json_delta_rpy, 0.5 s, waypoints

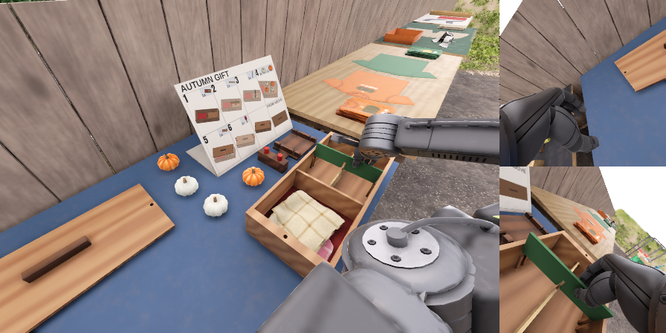R 249 -563 100, 6 -9 -99, 28 -95 11, 0, tips 13 35 103, 18 47 105, 4 47 105, -10 46 103, -23 46 92. L 281 458 192, 0 0 -100, -92 -40 0, 44, tips 13 -11 105, 17 -67 105, 3 -68 105, -11 -68 102, -24 -70 92. Base. Head -40 43. Camera 113 -54 488, 56 -47 -68, -64 -76 0

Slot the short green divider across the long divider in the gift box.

{"right": {"position": {"x": 0.8, "y": -0.1, "z": -1.5}, "rotation": {"roll": 1.3, "pitch": 1.6, "yaw": -2.5}, "thumb": {"thumb_x": -0.2, "thumb_y": 16.4, "thumb_z": -7.2}, "index": {"index_x": -1.1, "index_y": -12.2, "index_z": -5.5}, "middle": {"middle_x": -0.7, "middle_y": -3.1, "middle_z": -1.9}, "ring": {"ring_x": 0.4, "ring_y": -3.1, "ring_z": -1.2}, "little": {"little_x": 0.0, "little_y": -0.1, "little_z": 0.0}}, "left": {"position": {"x": -0.1, "y": 0.0, "z": 0.0}, "rotation": {"roll": 0.0, "pitch": 0.1, "yaw": 0.0}, "thumb": {"thumb_x": 0.1, "thumb_y": 0.2, "thumb_z": 0.0}, "index": {"index_x": 0.0, "index_y": 0.2, "index_z": 0.0}, "middle": {"middle_x": 0.0, "middle_y": 0.3, "middle_z": 0.0}, "ring": {"ring_x": 0.0, "ring_y": -0.2, "ring_z": 0.0}, "little": {"little_x": 0.1, "little_y": 0.0, "little_z": 0.0}}, "base": {"forward": -0.1, "left": -0.1, "turn_left": 0.0}}
